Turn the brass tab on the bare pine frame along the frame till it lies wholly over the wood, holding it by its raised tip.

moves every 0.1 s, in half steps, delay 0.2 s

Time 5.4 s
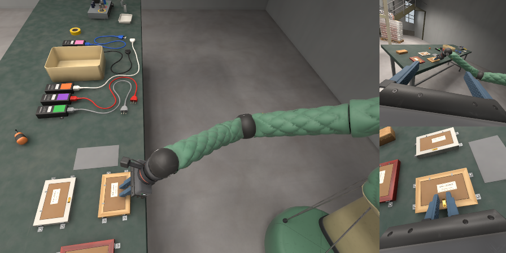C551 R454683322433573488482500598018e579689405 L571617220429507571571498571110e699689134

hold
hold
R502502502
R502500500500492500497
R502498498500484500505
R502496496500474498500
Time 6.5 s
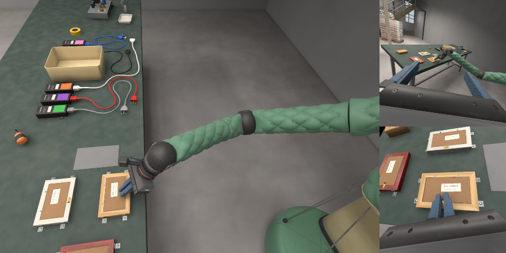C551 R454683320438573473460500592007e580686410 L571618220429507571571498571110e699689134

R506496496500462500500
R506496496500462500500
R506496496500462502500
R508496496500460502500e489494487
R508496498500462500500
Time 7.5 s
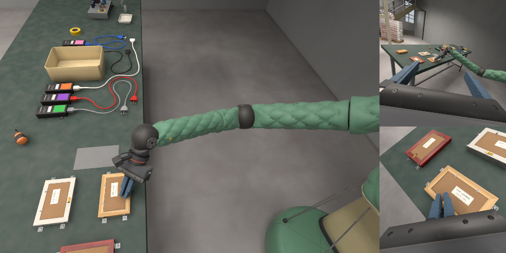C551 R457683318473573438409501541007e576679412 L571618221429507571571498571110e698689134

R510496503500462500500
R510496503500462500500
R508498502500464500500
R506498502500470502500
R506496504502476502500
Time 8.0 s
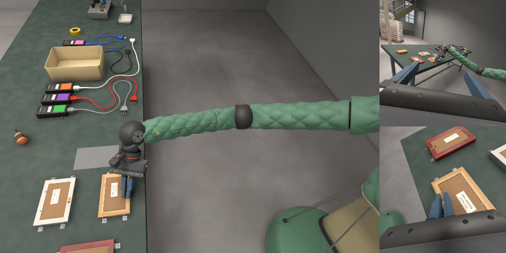C551 R459683317493573432401500511007e572675408 L571618220429507571571498571110e699689134

R504496504502484500500
R504496504500490500500
hold
hold
R502496504502500500515
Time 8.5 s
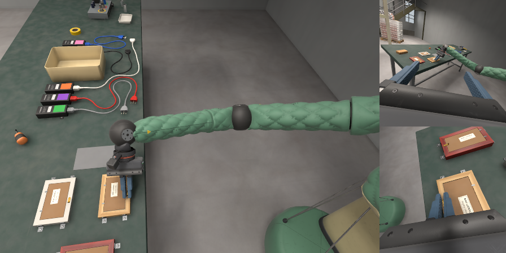C551 R460683317507573432400500490007e569672404 L571618220429507571571498571110e699689134

hold
hold
hold
R502496502500502500540
R502486502500502500540
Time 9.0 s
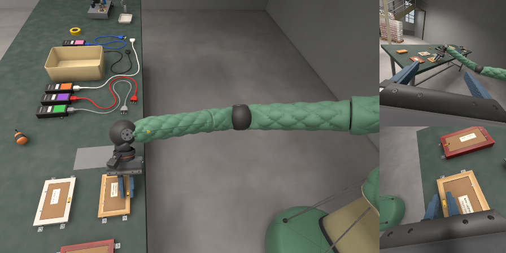C551 R460683318507573432400500490022e569672404 L571618221429507571571498571110e699689134

R502472506500500500538
R503454512
R507442518e490482495
R512428529e492480504
R518418535
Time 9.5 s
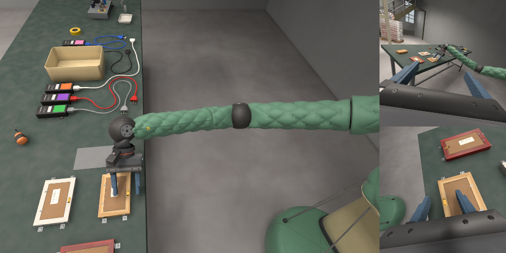C551 R460677319506574433400500491076e568669406 L571618221429507571571498571110e699689134

R518426535
R516440533
R511466521
R506484508
hold
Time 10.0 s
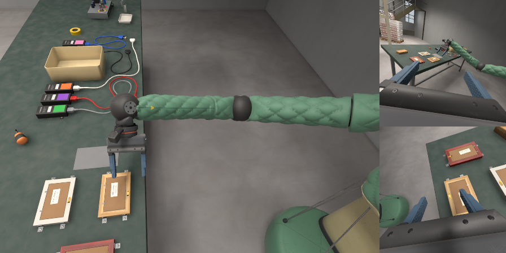C551 R463660327506574433400500491080e568664412 L571617221429507571571498571110e699689134

hold
hold
hold
hold
hold
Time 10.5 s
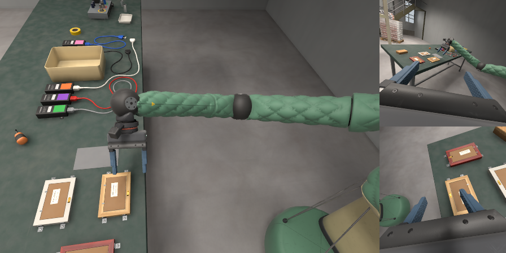C551 R463659328506574433400500491080e568664412 L571618221429507571571498571110e698689134

hold
hold
hold
hold
hold
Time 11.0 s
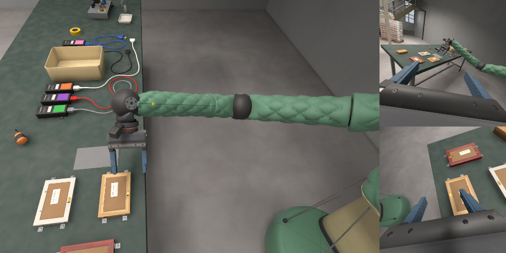C551 R463659328506574433400500491080e568664412 L571618221429507571571498571110e698689134

done
